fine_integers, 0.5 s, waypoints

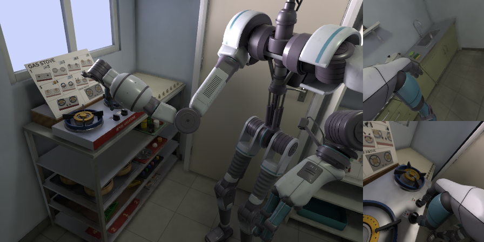R 536 -548 156, 1 -1 -100, -86 -51 0, 34, tips 21 31 154, 30 85 155, 6 86 154. L 520 422 293, 0 0 -100, -100 0 0, 119, tips 22 14 152, 30 -130 154, 6 -130 154. Base. Camera 956 574 755, -53 -68 -50, -81 58 7
53617,-54843,15601,27241,-15592,146,3404,2144,3088,15351,2995,8509,15494,593,8555,15441,51986,42199,29252,22222,-22199,-10,11900,2155,1357,15193,2991,-12961,15359,581,-13013,15447,0,0,0

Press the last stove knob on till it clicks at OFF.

50845,-50170,24041,27178,-15613,116,7023,2139,1222,15352,2998,10343,15498,591,10363,15445,52004,42212,29198,22217,-22199,-8,11900,2155,1357,15193,2991,-12961,15359,581,-13013,15447,34,-65,-7
